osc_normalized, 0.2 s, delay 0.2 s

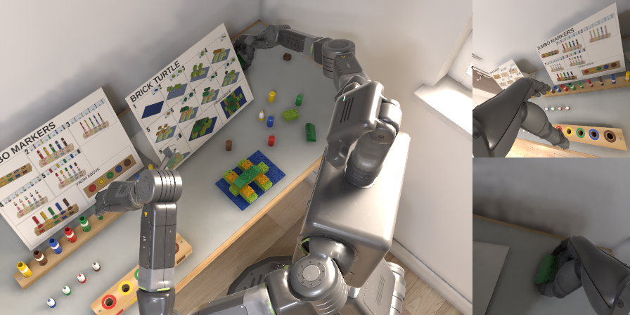R 448 -684 20, 21 25 -95, 76 -65 0, 39, tips 14 9 125, 14 81 125, 6 44 69, -10 40 61, -21 40 55. L 470 135 336, 0 0 -100, -100 0 0, 96, tips 15 12 123, 21 -106 124, 4 -106 125, -13 -107 122, -28 -104 102. Base. Camera 92 596 1455, 14 -51 -85, -95 -32 4

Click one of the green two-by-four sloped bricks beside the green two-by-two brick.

[-0.137, 0.031, 0.091, 0.000, 0.001, 0.246, 0.50, 0.000, 0.000, 0.000, 0.000, 0.000, 0.000, 0.000, 0.000, -0.009, 0.000, 0.003, -0.008, 0.000, 0.001, -0.006, 0.000, 0.000, 0.000, 0.000, 0.000, 0.000, -1.00, 0.000, 0.000, 0.000, 0.000, 0.000, 0.000, 0.000, 0.000, 0.000, 0.000, 0.000, 0.000, 0.000, 0.000, 0.000, 0.000, 0.000, 0.000]
